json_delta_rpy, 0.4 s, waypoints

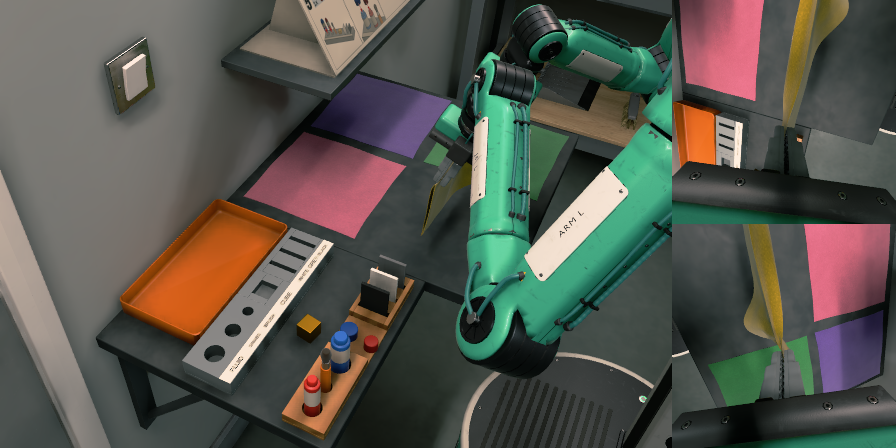R 414 -104 183, 32 -1 -95, 95 -1 32, 3. L 417 86 187, 33 -2 -94, -94 3 -33, 2. Base. Camera 173 987 947, 32 -65 -69, -89 -46 2

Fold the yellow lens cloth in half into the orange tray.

{"right": {"position": {"x": 7.9, "y": -0.1, "z": 41.6}, "rotation": {"roll": -0.3, "pitch": -8.6, "yaw": 0.5}, "grip": 0.04}, "left": {"position": {"x": 6.0, "y": 0.0, "z": 41.2}, "rotation": {"roll": 0.1, "pitch": -8.9, "yaw": 0.4}, "grip": 0.00}, "base": {"forward": -0.2, "left": 0.4, "turn_left": 0.0}}
